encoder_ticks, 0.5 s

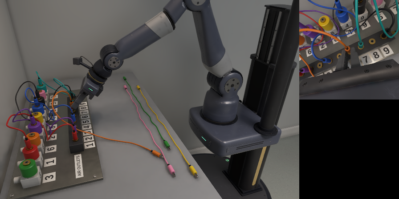R joints 3 33 86 -11 21 15, 652 -46 70, 64 -10 -77, -17 -99 -1, 11. Torso joints 354. Base. Camera 625 751 498, -27 -84 -48, -95 31 0
2082,2420,3032,1924,2290,2224,11,354,0,0,2048

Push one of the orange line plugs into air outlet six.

2082,2445,3045,1901,2255,2248,0,353,0,0,2048
